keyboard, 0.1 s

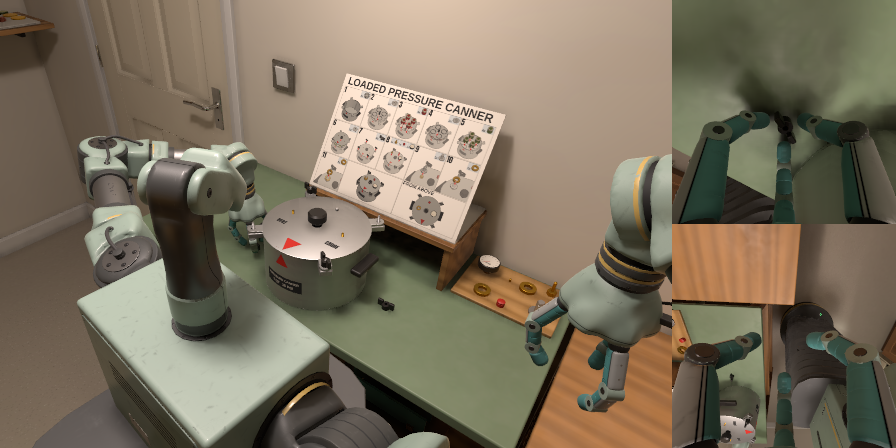R 300 443 350, 0 100 0, -90 0 -44, 59, tips 0 -38 146, 32 19 146, -32 19 146. L -188 750 979, 10 99 1, 71 -8 70, 37, tips 0 26 146, 23 -14 146, -22 -13 147. Base. Camera 771, 2 57 82, 100 -4 0

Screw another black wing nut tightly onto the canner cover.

L> x8 thumb 0 -1 0 index -1 1 0 middle 1 0 0
